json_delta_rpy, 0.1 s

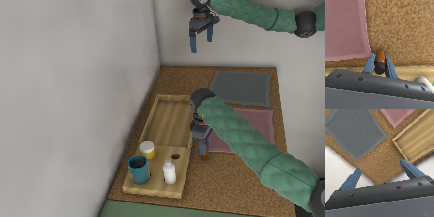R 830 115 243, 0 0 -100, 0 100 0, 110. L 579 475 48, 0 0 -100, -23 97 0, 27. Base. Camera 81 1180 875, 56 -58 -59, -76 -64 -10

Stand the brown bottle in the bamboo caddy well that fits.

{"left": {"position": {"x": 0.6, "y": 0.5, "z": 9.7}, "grip": 0.19}}
